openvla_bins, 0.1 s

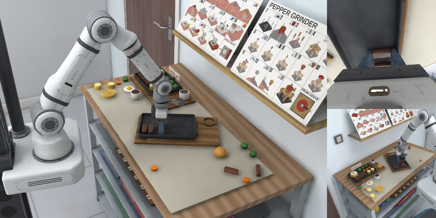R -8 87 1795, -1 83 56, -5 56 -83, 59. Base. Camera 1968, 0 -83 -55

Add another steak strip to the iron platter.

128 122 124 128 128 128 136 128 128 128
